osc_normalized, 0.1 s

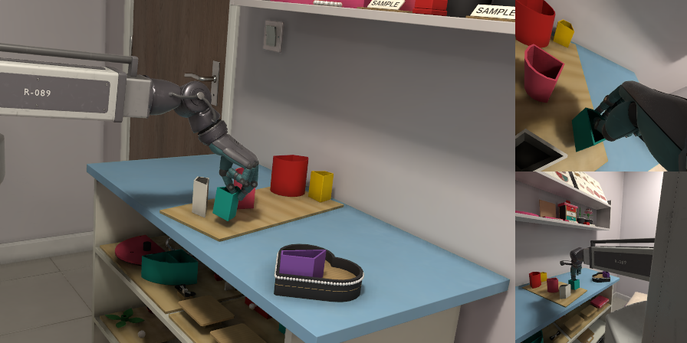R 591 305 80, 0 1 -100, 100 9 0, 0, tips 16 43 121, 23 58 122, 6 54 122, -8 27 67, -17 31 58. Base. Camera 691 -989 490, -5 96 -27, 99 7 8

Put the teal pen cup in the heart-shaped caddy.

[0.055, -0.055, 0.057, -0.014, 0.000, -0.050, 1.00, 0.000, 0.000, 0.000, 0.000, 0.000, 0.000, 0.000, 0.000, 0.000, 0.000, 0.000, 0.000, 0.000, 0.000, 0.000, 0.000, 0.000, 0.000]
